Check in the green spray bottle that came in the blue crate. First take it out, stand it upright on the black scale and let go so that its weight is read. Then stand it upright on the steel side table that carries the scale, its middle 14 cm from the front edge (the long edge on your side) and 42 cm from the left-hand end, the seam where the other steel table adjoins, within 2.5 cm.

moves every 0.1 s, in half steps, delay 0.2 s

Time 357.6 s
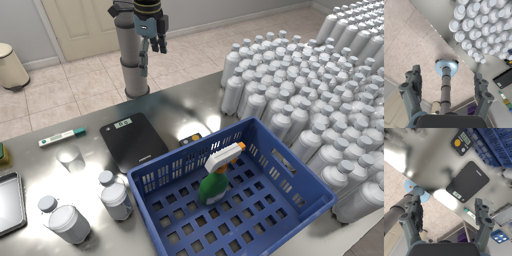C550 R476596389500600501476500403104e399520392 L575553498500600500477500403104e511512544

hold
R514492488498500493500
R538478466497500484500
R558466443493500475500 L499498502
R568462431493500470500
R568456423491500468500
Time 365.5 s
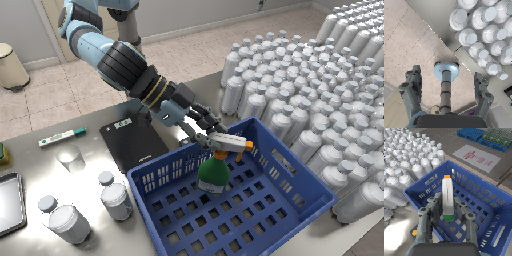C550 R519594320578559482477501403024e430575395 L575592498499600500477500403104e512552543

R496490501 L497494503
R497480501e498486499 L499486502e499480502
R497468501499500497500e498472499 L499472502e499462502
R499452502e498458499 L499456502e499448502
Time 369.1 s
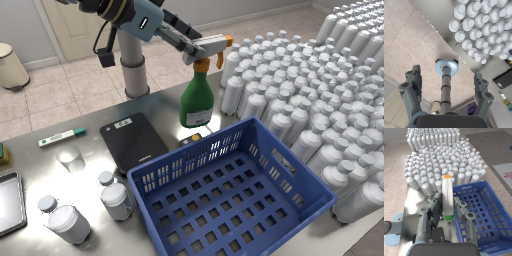C550 R504557346574558532540500408024e417536393 L575554498499600500477500403104e512511544

R438556537500464500500
R440578529500470500500
R447592523500476500500
R446598518500482500500
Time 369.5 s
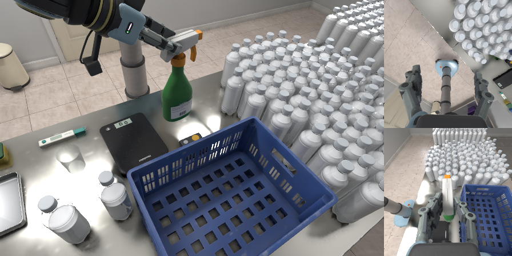C550 R492563355563558551563500422024e414536393 L575554498499600500477500403104e512511544

R445596516502488501500
R437590514
R427578512
R412556508
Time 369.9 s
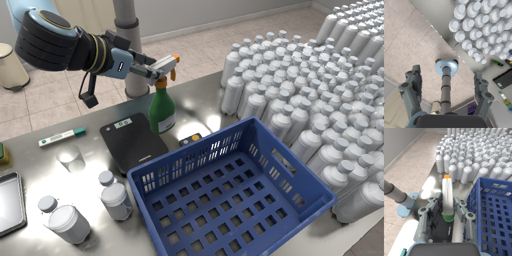C550 R481583358557558558572499431024e411541395 L575554498499600500477500403104e512511544

R405536503
R428532502
R460538502499498502500
R487538502
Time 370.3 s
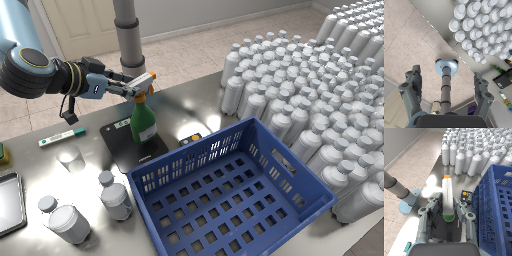C550 R465596360557558559572499431024e400541396 L575554498499600500477500403104e512511544

R499530502500500500539
R501516503
hold
R499500502
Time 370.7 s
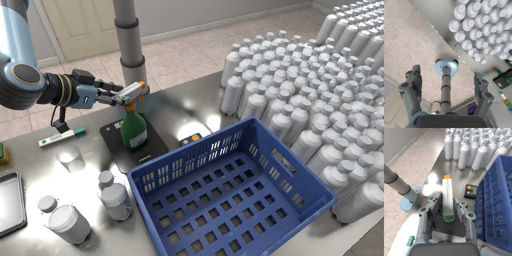C550 R460604360556559559573500431028e401545397 L575554498499600500477500403104e512511544

hold
hold
R499498502
hold
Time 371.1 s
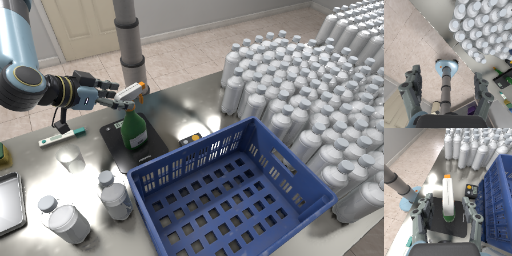C550 R460605360556559559572500431064e402545397 L575554498499600500477500403104e512511544

hold
hold
R500500500
hold
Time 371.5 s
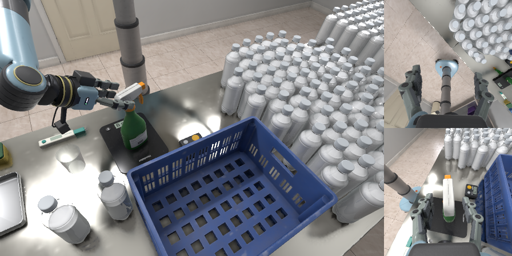C550 R460605360556559559572500431063e401545397 L575554498499600500477500403104e512511544

hold
hold
hold
hold
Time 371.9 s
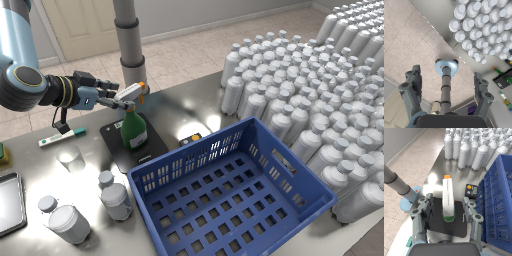C550 R460605360556559559573500431063e402545397 L575554498499600500477500403104e512511544

hold
hold
hold
hold
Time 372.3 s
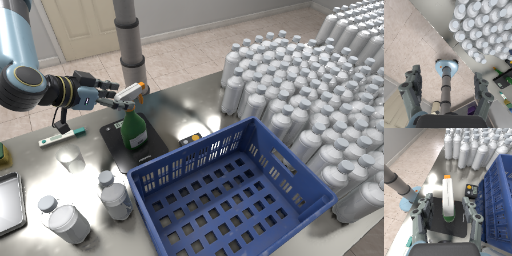C550 R460605360556559559572500431063e402545397 L575554498499600500477500403104e512511544

hold
hold
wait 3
R506500508
R512500516502500501460
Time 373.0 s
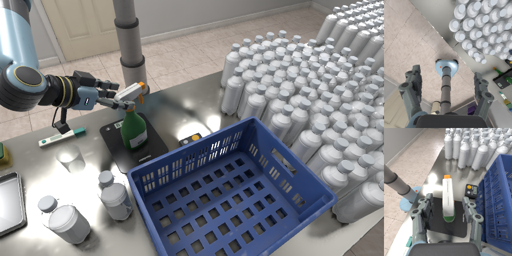C550 R460605360556559559572500431063e402545397 L575554498499600500477500403104e512511544

R510500516502500501460
R505498506500500500460
R500498500500500500460
R498498499500500500460
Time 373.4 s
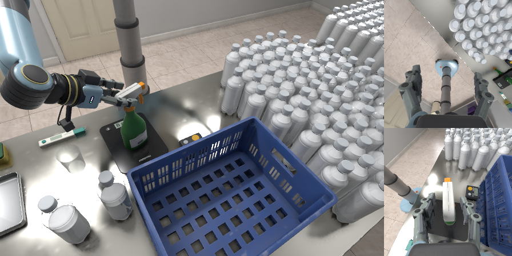C550 R461605362556558559572501431048e400545397 L575554498499600500477500403104e512511544

R497500501500500500472
hold
hold
R501496503500498500500
